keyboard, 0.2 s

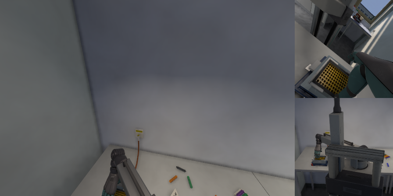R -192 763 370, 3 100 3, -21 4 -98, 93, tips 15 -31 109, 21 125 104, 4 125 109, -13 126 105, -30 119 83. Base. Camera 877, 0 34 94, 100 0 0

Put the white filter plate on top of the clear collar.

> a1 f1 x1 B 0 -9 0.0
